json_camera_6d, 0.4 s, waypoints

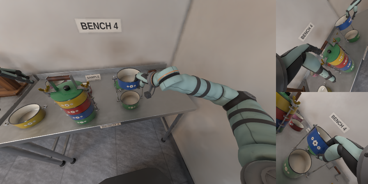R -3 -32 484, -26 47 84, -56 -79 26, 2, tips 12 31 105, 17 44 105, 4 46 105. L -358 5 265, 1 57 82, -24 80 -55, 81, tips 13 10 103, 18 -89 104, 3 -90 105. Base. Camera 525, 3 -70 -71
{"right": {"position": [-0.003, -0.032, 0.484], "rotation": [-0.785, 0.402, -0.471, -0.560, -0.785, 0.264], "gripper": 0.002, "thumb": [0.012, 0.031, 0.105], "index": [0.017, 0.044, 0.105], "middle": [0.004, 0.046, 0.105]}, "left": {"position": [-0.358, 0.005, 0.265], "rotation": [0.971, 0.189, -0.143, -0.237, 0.799, -0.552], "gripper": 0.081, "thumb": [0.013, 0.010, 0.103], "index": [0.018, -0.089, 0.104], "middle": [0.003, -0.090, 0.105]}, "base": [0.000, 0.000, 0.000]}

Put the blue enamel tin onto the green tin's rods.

{"right": {"position": [-0.006, 0.017, 0.534], "rotation": [-0.785, 0.401, -0.472, -0.560, -0.785, 0.264], "gripper": 0.000, "thumb": [0.013, 0.041, 0.101], "index": [0.017, 0.041, 0.104], "middle": [0.003, 0.042, 0.103]}, "left": {"position": [-0.358, 0.005, 0.265], "rotation": [0.971, 0.190, -0.142, -0.237, 0.800, -0.552], "gripper": 0.081, "thumb": [0.013, 0.010, 0.103], "index": [0.018, -0.089, 0.104], "middle": [0.003, -0.090, 0.105]}, "base": [0.000, 0.000, 0.000]}
